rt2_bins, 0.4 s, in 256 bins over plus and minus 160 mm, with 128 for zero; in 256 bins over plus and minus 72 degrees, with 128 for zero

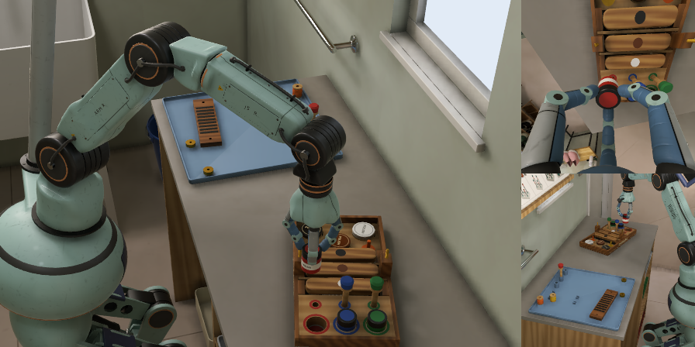R 363 -410 164, 0 1 -100, 63 -77 -1, 32, tips 0 -24 146, 21 12 146, -21 13 146. Base. Camera -55 -1416 1189, 24 75 -61, 95 -30 0

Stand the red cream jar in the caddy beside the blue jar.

0 119 79 87 128 128 127 223 128 128 128 128 128 128 128 128 128 128 128 128
